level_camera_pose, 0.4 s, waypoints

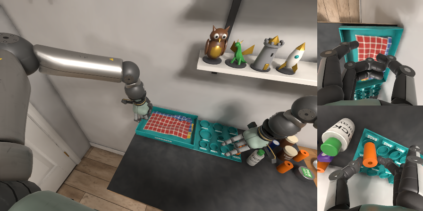R 378 563 323, -6 97 23, -98 -1 -21, 26, tips 0 -23 145, 23 87 141, 0 21 147, -23 78 145. L -68 535 489, 10 95 29, 30 -31 90, 0, tips 0 22 137, 23 -32 146, 0 20 110, -23 20 110. Base. Camera 651, 0 69 72, 100 0 0
R595641331494597523402499479026t500500500i500500500m500500500r500500500 L483634372510595529530469590000t500500500i500500500m500500500r500500500 B500500500

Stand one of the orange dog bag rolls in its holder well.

R595643331494597523402499479011t500510497i500502499m500486495 Lt500501501i500499500r500500501
